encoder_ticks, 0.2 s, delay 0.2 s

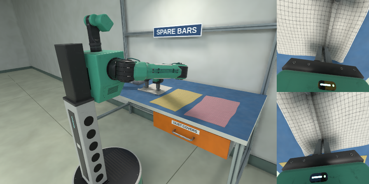R joints 80 22 -92 85 82 -83 -26, 629 -63 822, 0 0 -100, 100 -2 0, 8. L joints 78 24 -89 85 79 -86 -28, 630 78 822, -1 0 -100, -100 0 1, 8. Torso joints 582. Base. Camera -482 -887 1332, 67 65 -36, 69 -73 -5
2963,2301,1000,3014,2977,1101,1755,8,2935,2318,1041,3018,2951,1069,1728,8,582,0,0,2048

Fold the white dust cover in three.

2964,2283,1005,2961,2982,1100,1719,9,2946,2298,1033,2963,2964,1077,1693,9,581,0,0,2048
